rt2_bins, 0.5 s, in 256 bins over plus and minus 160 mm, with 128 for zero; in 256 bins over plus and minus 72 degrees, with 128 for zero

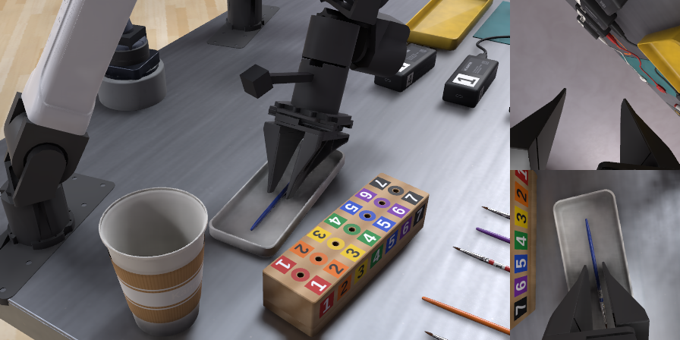R 289 -161 819, -7 -45 -89, -99 15 1, 21. L 346 304 929, 95 -25 -17, 13 85 -51, 75. Camera 468 -694 1246, -30 75 -58, 93 36 -2

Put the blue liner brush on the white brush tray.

0 123 125 163 133 125 125 185 128 128 128 128 128 128 0
